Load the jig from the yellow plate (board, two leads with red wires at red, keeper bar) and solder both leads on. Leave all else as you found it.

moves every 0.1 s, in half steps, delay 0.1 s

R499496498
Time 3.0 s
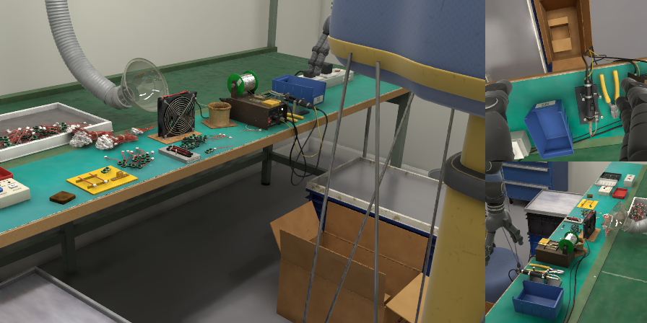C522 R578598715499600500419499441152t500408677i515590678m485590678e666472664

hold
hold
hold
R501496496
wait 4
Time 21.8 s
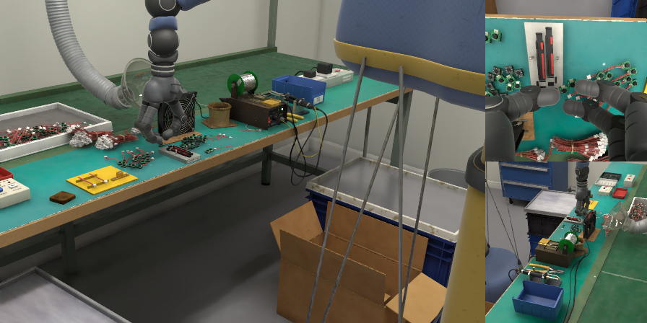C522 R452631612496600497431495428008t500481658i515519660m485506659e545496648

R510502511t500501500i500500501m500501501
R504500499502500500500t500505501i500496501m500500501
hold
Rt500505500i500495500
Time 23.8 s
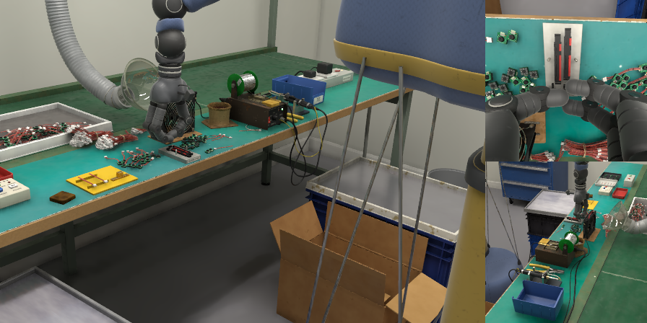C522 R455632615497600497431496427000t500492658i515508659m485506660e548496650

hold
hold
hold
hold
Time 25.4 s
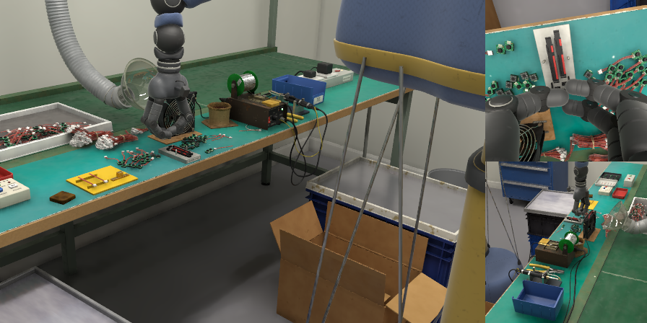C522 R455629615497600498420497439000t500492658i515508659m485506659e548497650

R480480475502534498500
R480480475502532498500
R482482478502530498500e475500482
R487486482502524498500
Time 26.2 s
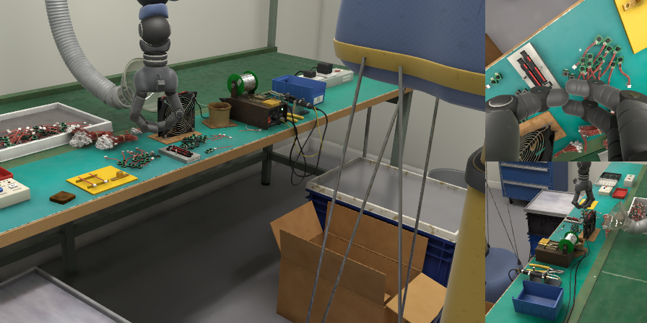C522 R448623607500600500403500476000t500492658i515508659m485506659e542498645

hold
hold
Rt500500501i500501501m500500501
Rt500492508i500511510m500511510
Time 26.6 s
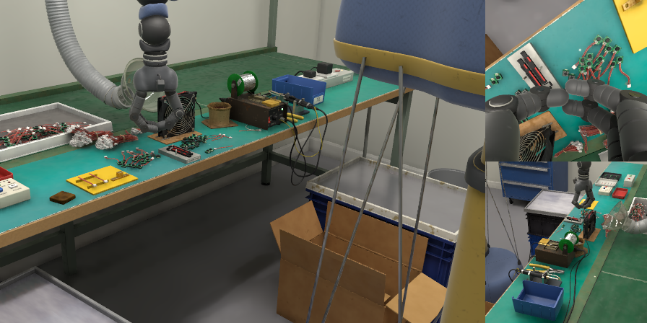C522 R448623607500600500403500476000t500492658i515508659m485506659e541498645

Rt500465522i500538521m500536521
Rt500435521i500559520m500562520
Rt500431509i500562509m500561510
Ri500545498m500543499
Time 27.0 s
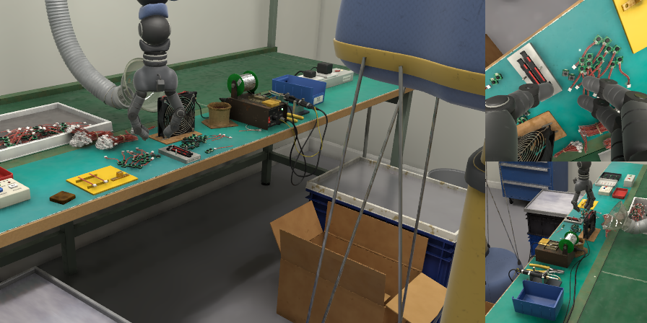C522 R448623607500600500403500476062t500457680i515543680m485540681e541498645

Rm500522496
Rt500491497i500511497m500515496
hold
Rt500496498
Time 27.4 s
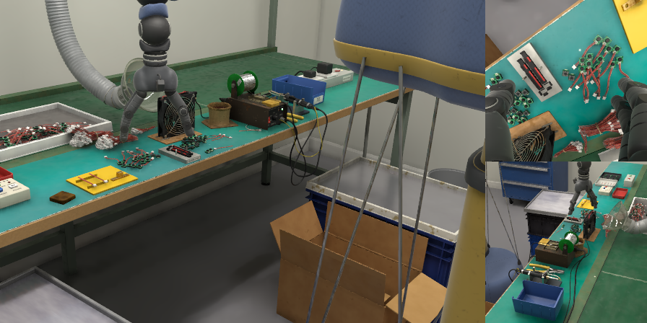C522 R448623607500600500403500476152t500411678i515588679m485585680e541498645

hold
Rt500499500
hold
hold
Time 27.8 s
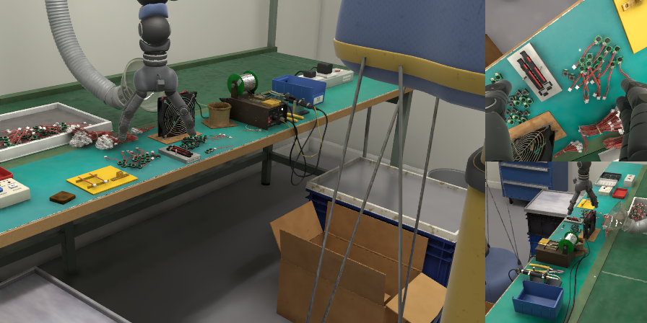C522 R448623607500600500403500476152t500407676i515590678m485590678e541498645

Rt500501500
hold
hold
hold
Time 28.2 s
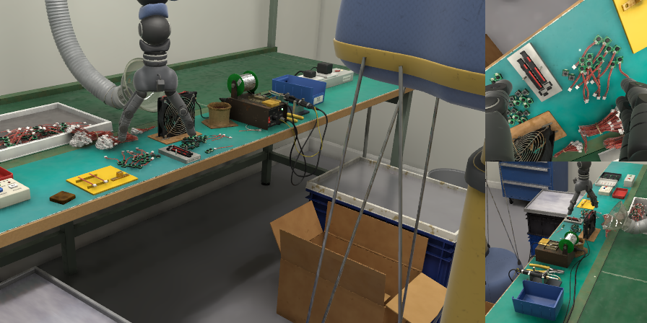C522 R448623607500600500403500476152t500408677i515590678m485590678e541498645

hold
hold
hold
hold
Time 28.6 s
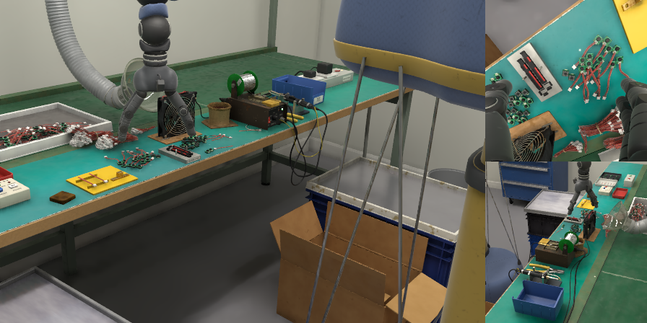C522 R448623607500600500403500476152t500408677i515590678m485590678e541498645

hold
hold
hold
hold
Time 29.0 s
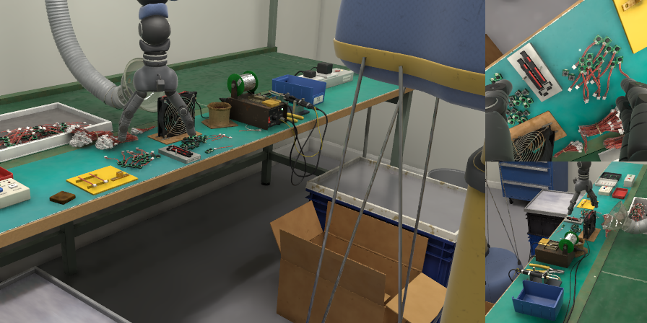C522 R448623607500600500403500476152t500408677i515590678m485590678e541498645

hold
hold
hold
hold
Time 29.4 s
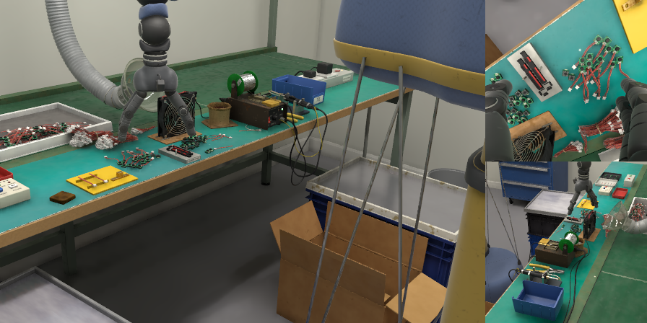C522 R448623607500600500403500476152t500408677i515590678m485590678e541498645

hold
hold
hold
hold
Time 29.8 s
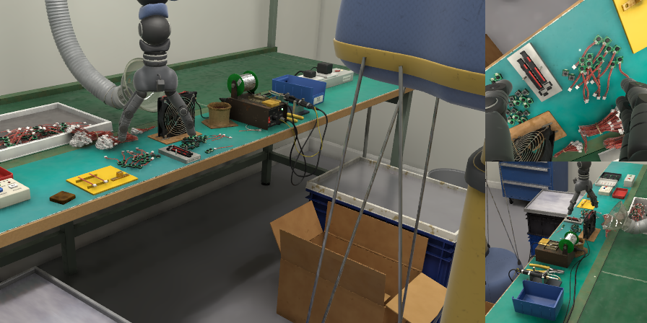C522 R448623607500600500403500476152t500408677i515590678m485590678e541498645

hold
hold
hold
hold
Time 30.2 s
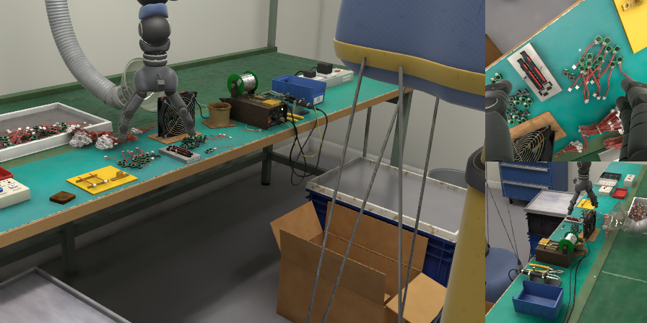C522 R448623607500600500403500476152t500408677i515590678m485590678e541498645

hold
hold
hold
hold
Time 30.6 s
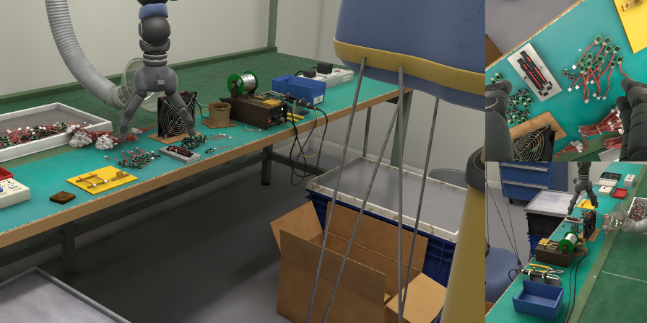C522 R448623607500600500403500476152t500408677i515590678m485590678e541498645

hold
hold
hold
hold
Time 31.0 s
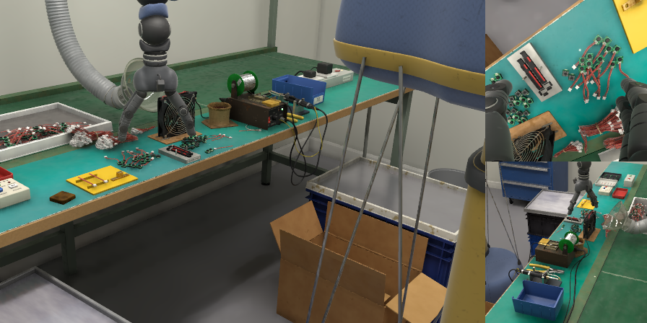C522 R448623607500600500403500476152t500408677i515590678m485590678e541498645

hold
hold
hold
hold
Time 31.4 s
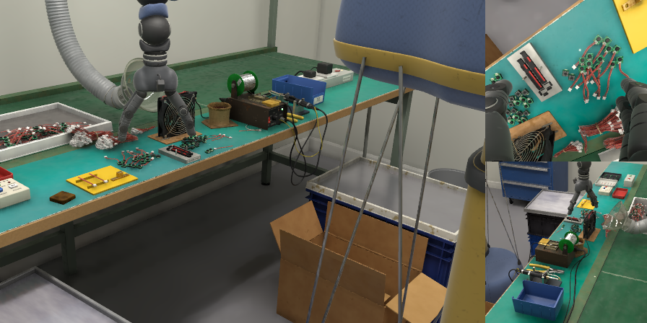C522 R448623607500600500403500476152t500408677i515590678m485590678e541498645

hold
hold
hold
hold
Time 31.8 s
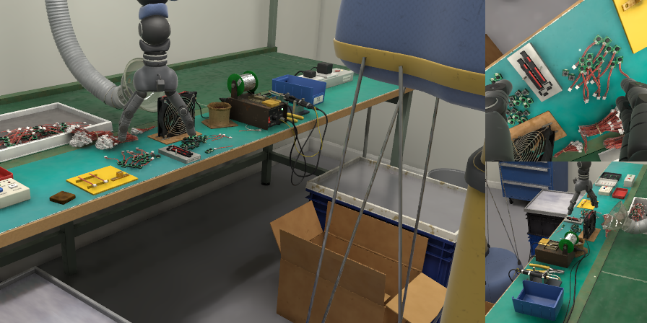C522 R448623607500600500403500476152t500408677i515590678m485590678e541498645

R502498498498504500500t500505500i500495500m500495500
R502498498496508503500t500512500i500488500m500488500
R502498498495514507500t500511500i500489500m500489500
R501500496491520509500t500510499i500490499m500490499
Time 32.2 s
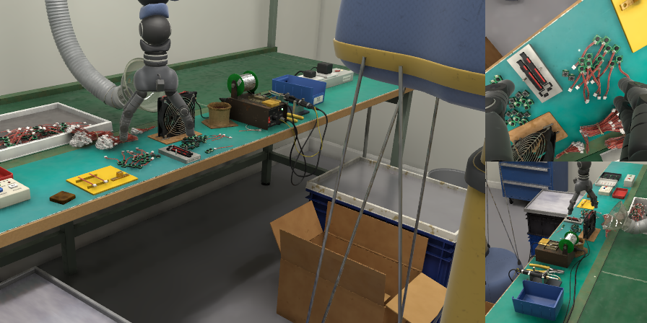C522 R448623607499600498402499479147t500414677i515584679m485584679e543498646

R501500496487526510500t500507499i500490499m500490499
R501500496486530512500t500506500i500489500m500489500
R501502496486532512500t500506500i500488500m500488500
R502502498488532514500t500507500i500488500m500488500
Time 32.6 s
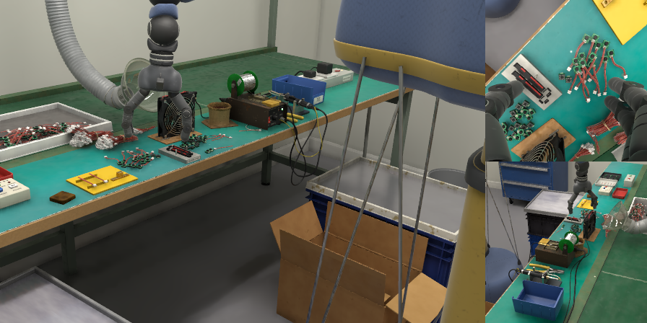C522 R448623607491599491400491497121t500426677i515570678m485570678e552503650

R501500494486532514500t500508500i500488500m500488500
R503500493486532514500t500508500i500488500m500488500e558532519
R503502495486532512500t500508500i500488500m500488500
R501502496486532512500t500509500i500488500m500488500
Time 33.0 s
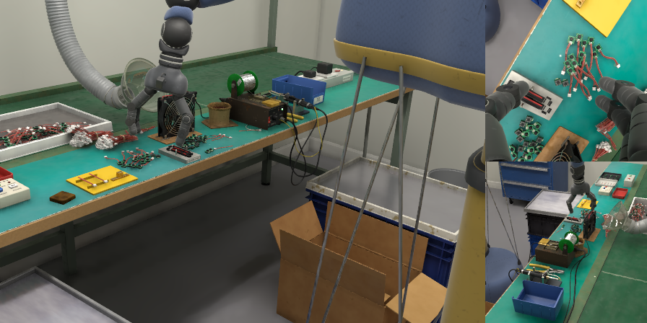C522 R448624606480597486403483519101t500433677i515557678m485557678e563510655

R501502494486532514500t500509500i500488500m500488500
R501500494486532514500t500510500i500488500m500488500
R503500493486530514500t500510500i500488500m500488500
R503502495486532514500t500511500i500488500m500488500e560536507
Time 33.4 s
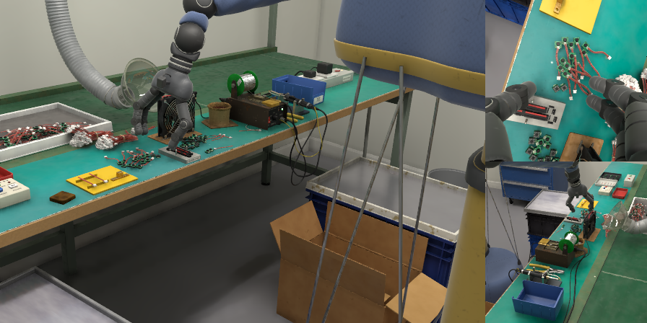C522 R448624606466592482414478546072t500446677i515541678m485540678e575518657

R501502494486532514500t500512500i500488500m500488500
R499502492486532514500t500512500i500488500m500488500
R503502493488528512500t500512500i500490500m500494500
R503502493488526512500t500512500i500495500m500495500
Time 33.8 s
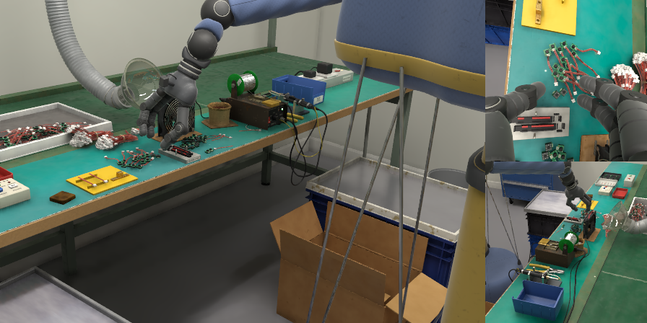C522 R448625605454587483430476567043t500460677i515526678m485526678e587525658

R501502496492522511500t500513500i500496500m500496500
R501508496495514507500i500499500m500499500
R499506496497508505500t500502499i500496499m500496499
R499506496t500503500i500499500m500498500
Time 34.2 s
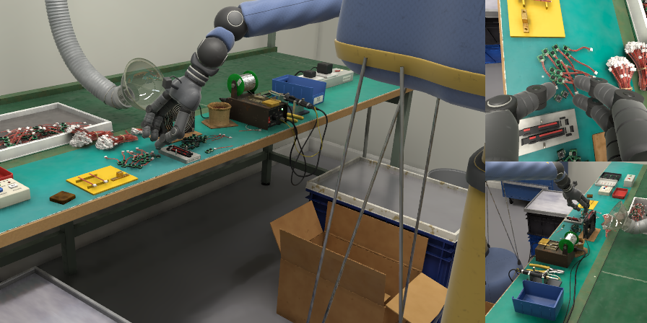C522 R448626605446583485443477579023t500475677i515520678m485521678e595532656

R501508496t500503499i500498499m500498499
R499506496t500507498i500497499m500497499
R499506496t500501500i500499500m500499500e496496501
R500506498t500502500i500498500m500498500e496496501
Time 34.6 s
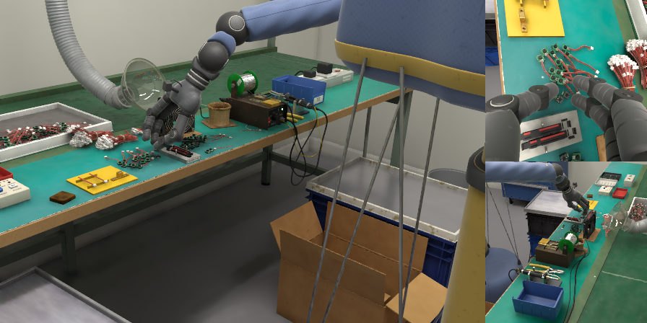C522 R448628605445582485444477580016t500479676i515518677m485518677e596533656

R500506498t500499501i500502501m500502501e500502498
R502508498
R502508498
R502508498
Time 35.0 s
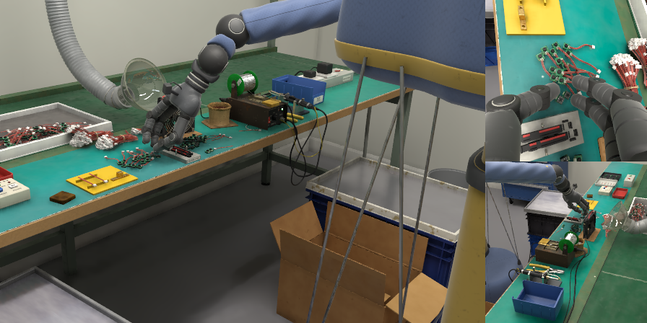C522 R448629605444582485444477580016t500479676i515518678m485519678e595533656

R499506496i500501500
R499504496
R500502498
hold
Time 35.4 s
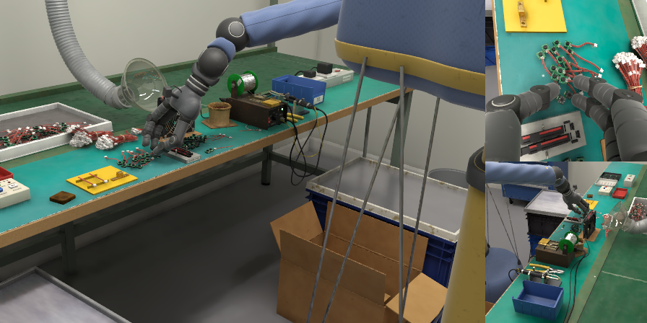C522 R448631605444582485444477580017t500479676i515519678m485519678e595534655

R500498498
hold
hold
hold
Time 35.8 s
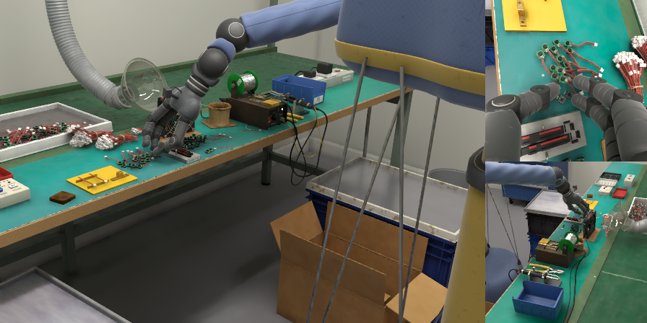C522 R448632605444582485444477580017t500479676i515519678m485519678e595534655

hold
hold
R502500498
R500504500502498500500
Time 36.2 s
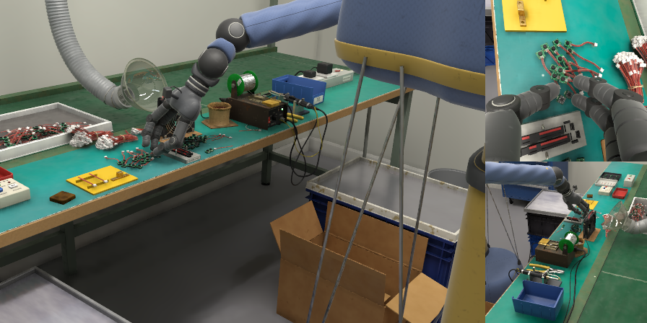C522 R448632605444582485444477580017t500479676i515519678m485519678e595534655

R501506504
R501506504
R503508504502500502500
R500508500
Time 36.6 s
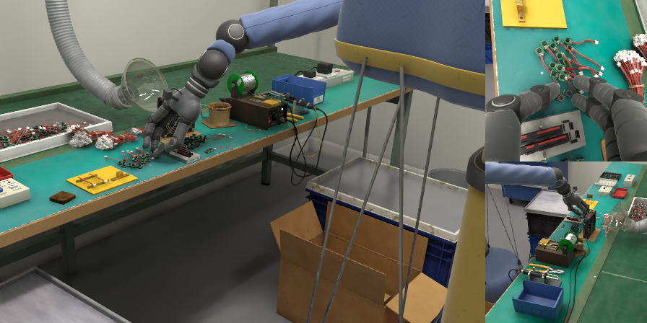C522 R448633606445582485444477579017t500479676i515519678m485519678e595535655

R500506498
R500496498
Rt500499501
hold
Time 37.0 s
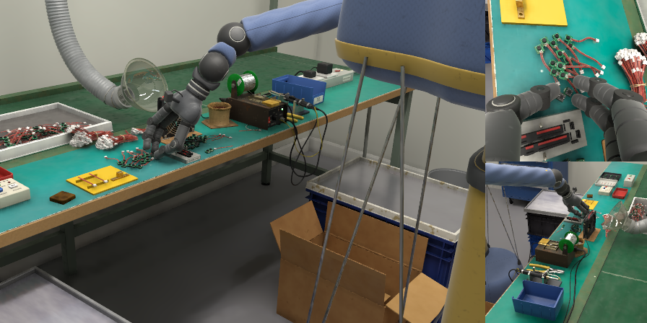C522 R448634606444582485444476579017t500480676i515519678m485519678e596535654

hold
hold
hold
hold
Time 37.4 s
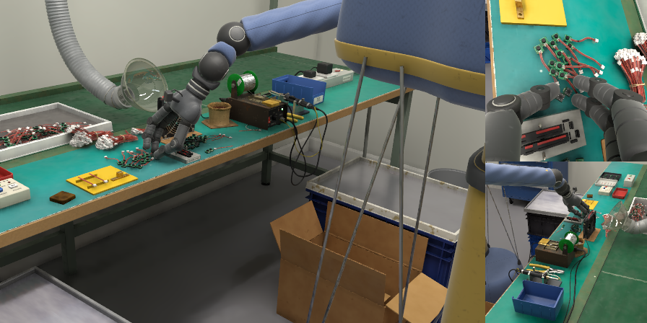C522 R448634606444582486444475579017t500479677i515519678m485519678e596535654

hold
R499502496
R499506496
R500496498
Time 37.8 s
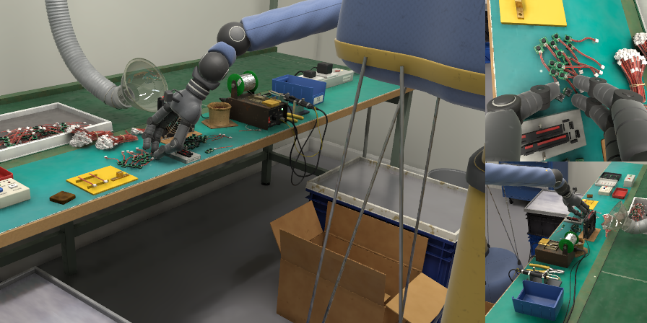C522 R448634606444582486444475579017t500479677i515519678m485519678e596535654

hold
hold
hold
hold
